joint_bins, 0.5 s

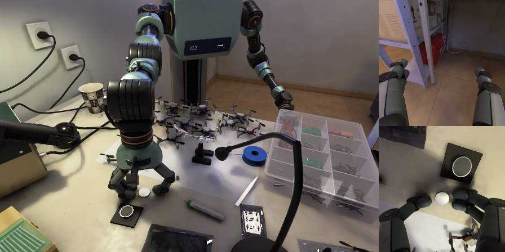R joints 71 17 27 4 -98 91, 679 -426 740, 1 -3 -100, -29 -96 3, 35, tips 0 -27 129, 12 25 131, -12 25 131. L joints -29 32 96 127 -24 -17, 438 297 544, 82 -47 -33, -50 -87 -3, 126, tips 0 75 145, 12 -74 147, -12 -74 147. Torso joints 473. Camera 1019 -450 1134, -78 31 -55, 37 93 -1

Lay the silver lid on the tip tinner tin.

128 128 127 128 129 128 51 128 132 128 128 124 128 128 124 128 128 128 128 128 128 128 255 128 128 128 128 128 128 128 128 128 128
